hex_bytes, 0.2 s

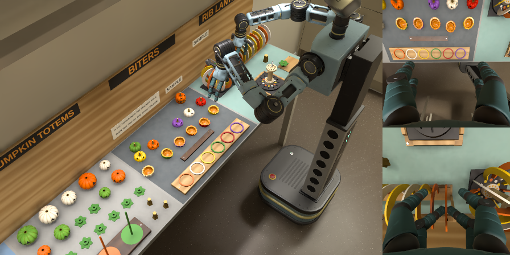R 246 1375 1759, 0 100 0, -63 0 -77, 56, tips 19 -42 133, 19 31 135, -19 8 129, -19 -8 129. L 118 1174 1262, 0 100 0, 64 0 76, 112, tips 19 66 131, 19 -66 131, -19 -66 131, -19 66 131. Base. Camera 1514, -1 75 66, 100 2 0

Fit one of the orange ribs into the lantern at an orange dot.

8298036AB8008008007E4800800800800800800800800800800800800800800800800800800000800800800800800800800800800800800800800800800
